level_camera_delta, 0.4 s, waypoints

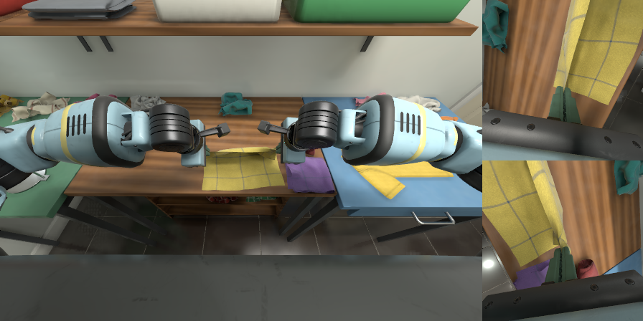R 122 393 324, -9 88 46, 5 -45 89, 2. L -110 390 312, 9 89 46, 5 45 -89, 2. Base. Head 0 54. Camera 1271, 0 81 58, 100 0 0

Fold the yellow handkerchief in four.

R502532467505501500498 L502532466505500500498 B500500500 E500500
